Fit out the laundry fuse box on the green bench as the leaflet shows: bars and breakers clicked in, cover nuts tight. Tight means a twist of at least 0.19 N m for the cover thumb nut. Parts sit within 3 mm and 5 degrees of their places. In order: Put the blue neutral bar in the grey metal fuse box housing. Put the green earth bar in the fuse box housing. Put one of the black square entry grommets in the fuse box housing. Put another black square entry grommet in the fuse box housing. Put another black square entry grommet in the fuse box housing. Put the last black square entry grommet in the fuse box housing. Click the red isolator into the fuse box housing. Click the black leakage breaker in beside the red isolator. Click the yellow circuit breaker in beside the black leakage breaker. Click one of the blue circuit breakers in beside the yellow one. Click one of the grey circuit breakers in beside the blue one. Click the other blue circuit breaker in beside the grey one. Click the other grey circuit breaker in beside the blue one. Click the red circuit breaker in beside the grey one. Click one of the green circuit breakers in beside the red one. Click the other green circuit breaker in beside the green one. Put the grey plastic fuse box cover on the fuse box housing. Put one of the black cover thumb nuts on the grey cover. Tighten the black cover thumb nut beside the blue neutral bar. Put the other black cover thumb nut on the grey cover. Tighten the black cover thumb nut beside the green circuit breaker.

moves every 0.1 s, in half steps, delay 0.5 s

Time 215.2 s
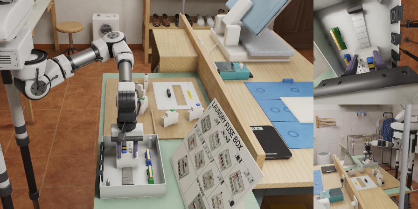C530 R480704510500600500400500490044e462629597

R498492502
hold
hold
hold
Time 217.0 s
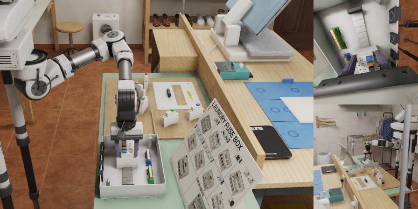C530 R480701510500600500400500490055e461627598

R497490637502552502500
R497500641502558502500
R497502643502562500500
R497502643502562500500
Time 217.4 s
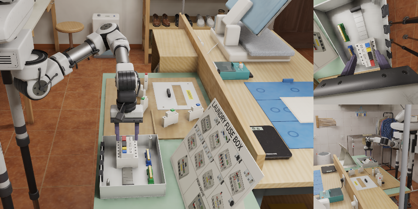C530 R479685520500600500400500500058e449622609

R497502641502562502500
R497502641502562502500e399518534
R497502643502562500500e398508526
R497500643502558500500e411514518
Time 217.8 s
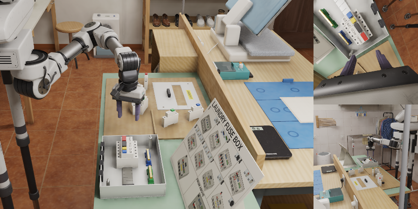C530 R479682548500600499407500537058e428631626

R497502639502554500500e421498509
R499514623502544500500e438490504
R499526600502530500500
R500542562502518500500
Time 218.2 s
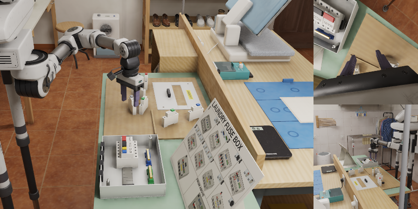C530 R478682577500600499432500574058e406637634

R499552530502508500500
R501538510
R500516502
R500504500
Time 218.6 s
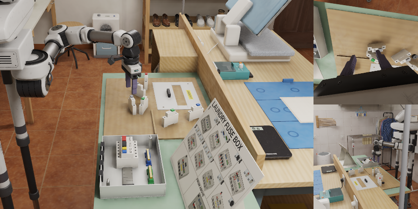C530 R478684604500600499462501592058e393638636

hold
hold
hold
hold
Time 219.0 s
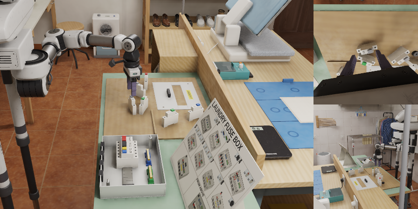C530 R478692610500600500467500594058e391642636

R498516502
R499532506
R498544504
R498546502
R498536500
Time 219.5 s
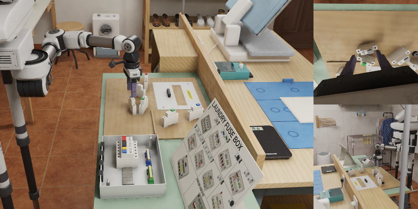C530 R478692610500600500467500594058e391642636

R500524502
R500512500
R500506500
hold
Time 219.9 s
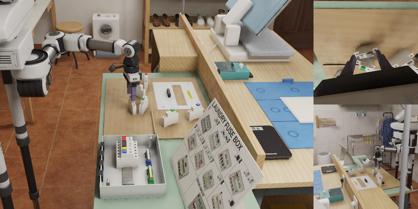C530 R477700611500600500467500594058e391646637

hold
hold
R500500500500500500460
R500500500500500500460
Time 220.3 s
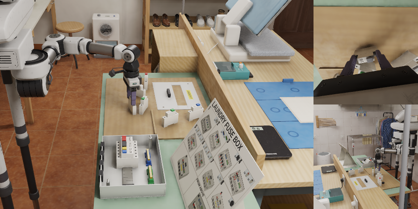C530 R477704611500600500467500594058e390647637

R500500500500500500460
hold
R500500500500500500460
R500500500500500500490
R500500500500500500490
R500500500500500500490
hold
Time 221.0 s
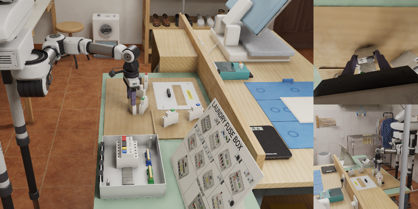C530 R477704611500600500467500594045e390647637

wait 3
R500486500
R500468500
R500434500
R500406496
R499394488500498500500
R501402472500494500500
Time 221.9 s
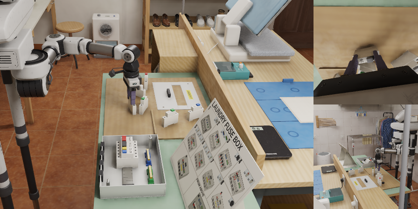C530 R477703611500600500467500594044e390647637

R502432440500486502500
R503466407500476502500
R503490383500464500500
R504496369498454498500
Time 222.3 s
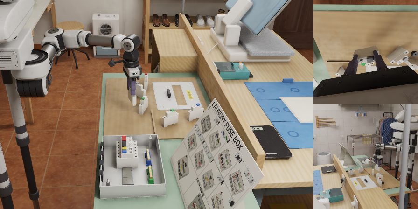C530 R477686610501600500466500594044e391638636

R503500363498448498500
R503500363498444500500
R503502361498442500500
R503500361498442498500e599476461
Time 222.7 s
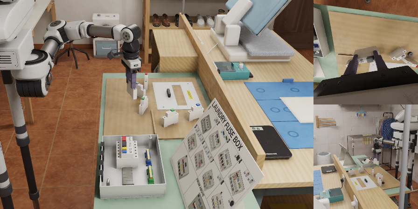C530 R478676596500600501455499589044e396631635

R505500361498444498500e610498456
R505500363498444498500e615504445
R505500363498444500500e614498431
R503500363498444500500e613500419
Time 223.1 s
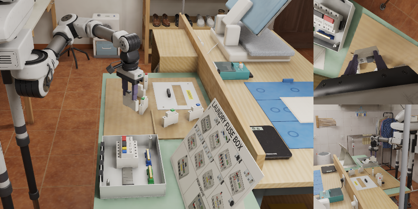C530 R478676565500600501421499562044e415620628

R504502365498450498500e606502412
R504508371498456498500e598512409
R502528393498468500500e577518421
R503556423498480500500
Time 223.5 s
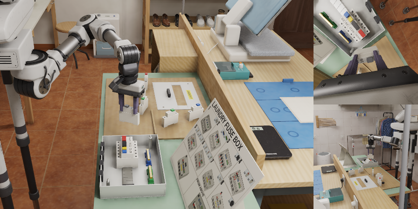C530 R479676536500600501403500525044e439619616

R504580457498490498500
R503592484
R502584498
R500566502
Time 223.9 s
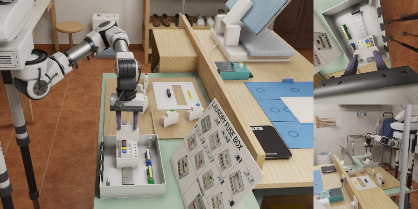C530 R480679510499600501400500494044e459620598

R500538500
R500514500
hold
hold
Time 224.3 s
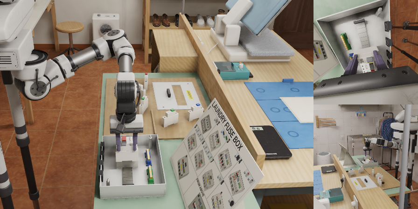C530 R480696504500600500400500490044e465627593

hold
hold
hold
R500502504
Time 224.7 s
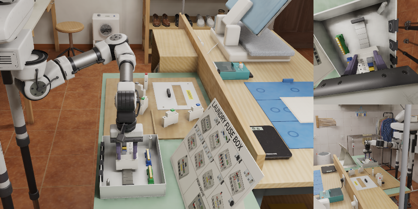C530 R480701505500600500400500490044e465630593

R501506508
R501508508
R502508504
R502510502
R500512500
R498514500
R500516500
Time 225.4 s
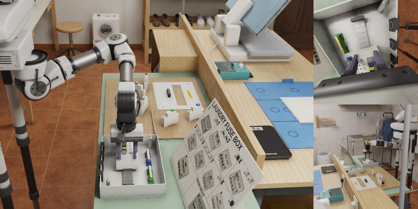C530 R480702506500600500400500490044e465630594

R500522502
R500528502
R500528500
hold
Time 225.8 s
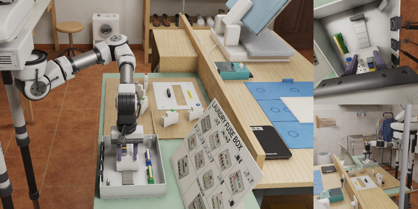C530 R480704506500600500400500490044e465631593

R500518502
R500508502
R500498502
R498492500
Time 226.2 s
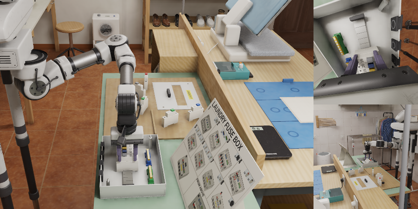C530 R480704506500600500400500490044e465631593

R498490500
hold
hold
R498490502498500498511
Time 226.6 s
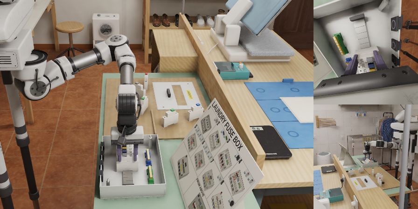C530 R480704506500600500400500490044e465631593

hold
hold
hold
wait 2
R502502498
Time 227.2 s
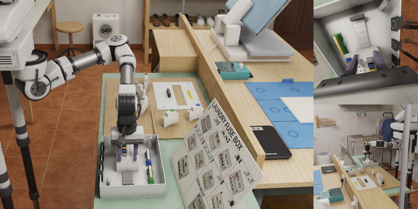C530 R480704506500600500400500490044e465631594

hold
hold
hold
R500486500
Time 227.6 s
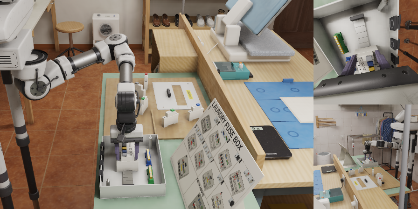C530 R480703506501600500400501490055e465630594

R500466502500498500500
R505434506502490500500
R509412511500478500503
R519416526500458500500
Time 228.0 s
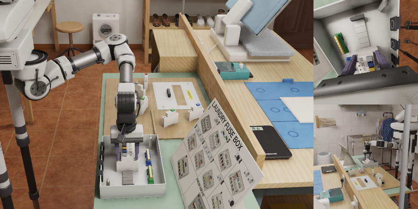C530 R480703506501600500400501490055e465630594

R530438543500438502500
R546466560500426502500e469488535
R555488569500420500500e476522542
R559500577500418500500e476522540
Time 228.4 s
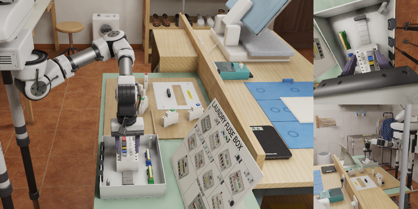C530 R481691507501600500402501483055e462624595

R560500579500418500500
R560498581500418500500
R560500581500416498500
R562500579500416498500
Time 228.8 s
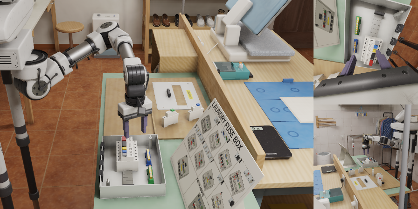C530 R490682518500600500422500437058e456621602

R562500579500418500500
R560498579500418500500
R560500579500418498500
R560500581500418498500
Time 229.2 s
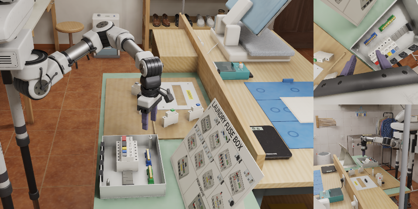C530 R502682535500600500472500404058e450621608

R562500581500418500500
R562498579500418500500
R559498577500418498500
R560498579500418498500
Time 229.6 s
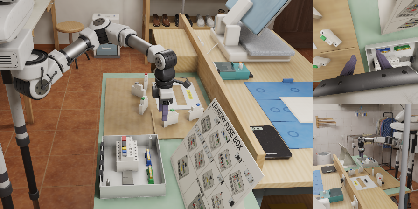C530 R515682551500600500531500405058e446619610

R560500579500418498500
R562500579500418500500
R562500579500418500500
R557500575500420498500
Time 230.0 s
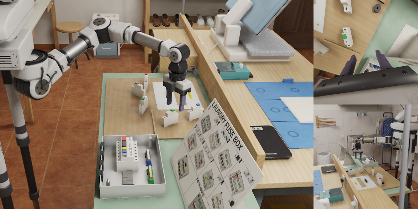C530 R528682568499600500579500439058e447618609

R553502569502420498500
R543512556502428500500
R534528541500440500500
R520544524500460500500
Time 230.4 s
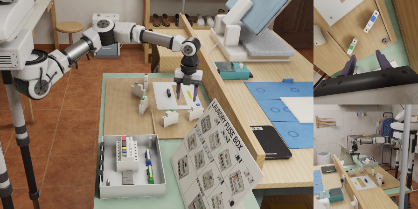C530 R540682585499600499600501495058e452621605

R511550511500478498500
R504536504
R500516502
hold
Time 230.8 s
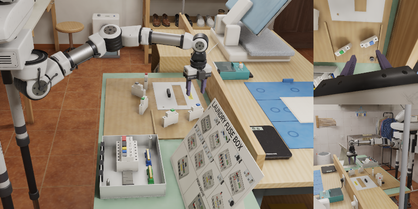C530 R549685597499600500589501545058e459625600

R500500500
hold
hold
hold
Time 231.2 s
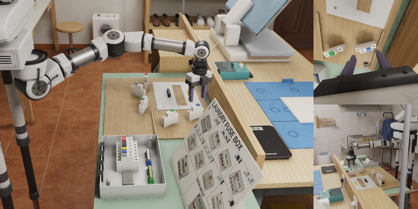C530 R551692599500600500584500554058e460629600

R498516502
R497534506
R497548506
R498548504
R500540502
R500526500
R500514500
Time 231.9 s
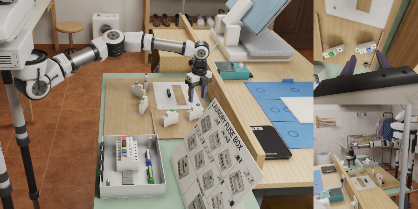C530 R550694599500600500584500554058e460630601

R500506500
hold
hold
hold
